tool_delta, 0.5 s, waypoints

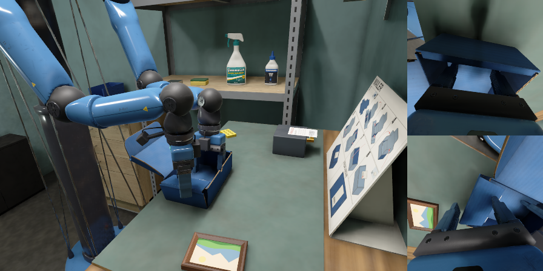R -71 360 542, -2 100 5, -19 -5 98, 74. L -7 414 687, -7 98 -17, 92 0 -39, 74. Base. Camera 1320, -2 39 92, 100 5 0

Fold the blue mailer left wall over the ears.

R490502517532495454499 L504500515500500500501 B500500500
